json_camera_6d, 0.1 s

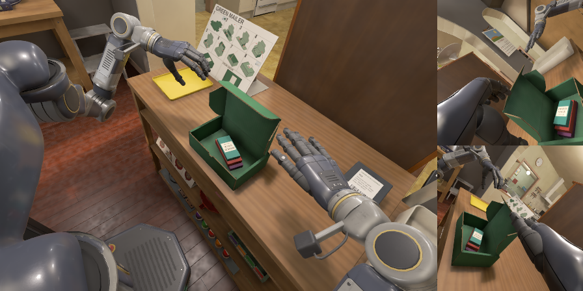R 159 75 466, -15 23 96, -16 -96 21, 28, tips 56 104 74, 26 141 100, 5 153 102, -17 142 101, -40 123 85. L -82 -208 647, 53 62 58, -74 0 67, 85, tips 15 3 124, 21 -97 126, 4 -97 125, -13 -98 121, -27 -94 107. Base. Camera 1485, 7 -63 -77
{"right": {"position": [0.159, 0.075, 0.466], "rotation": [-0.975, 0.125, -0.184, -0.163, -0.964, 0.209], "gripper": 0.028, "thumb": [0.056, 0.104, 0.074], "index": [0.026, 0.141, 0.100], "middle": [0.005, 0.153, 0.102], "ring": [-0.017, 0.142, 0.101], "little": [-0.040, 0.123, 0.085]}, "left": {"position": [-0.082, -0.208, 0.647], "rotation": [-0.417, 0.785, -0.458, -0.741, -0.002, 0.672], "gripper": 0.085, "thumb": [0.015, 0.003, 0.124], "index": [0.021, -0.097, 0.126], "middle": [0.004, -0.097, 0.125], "ring": [-0.013, -0.098, 0.121], "little": [-0.027, -0.094, 0.107]}, "base": [0.000, 0.000, 0.000]}

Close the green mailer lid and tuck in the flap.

{"right": {"position": [0.159, 0.075, 0.466], "rotation": [-0.975, 0.125, -0.184, -0.163, -0.964, 0.208], "gripper": 0.029, "thumb": [0.058, 0.103, 0.075], "index": [0.027, 0.141, 0.100], "middle": [0.004, 0.153, 0.102], "ring": [-0.018, 0.146, 0.096], "little": [-0.040, 0.124, 0.084]}, "left": {"position": [-0.082, -0.208, 0.646], "rotation": [-0.417, 0.785, -0.459, -0.741, -0.001, 0.672], "gripper": 0.085, "thumb": [0.015, 0.003, 0.124], "index": [0.021, -0.097, 0.125], "middle": [0.004, -0.097, 0.125], "ring": [-0.013, -0.098, 0.121], "little": [-0.027, -0.098, 0.106]}, "base": [0.000, 0.000, 0.000]}
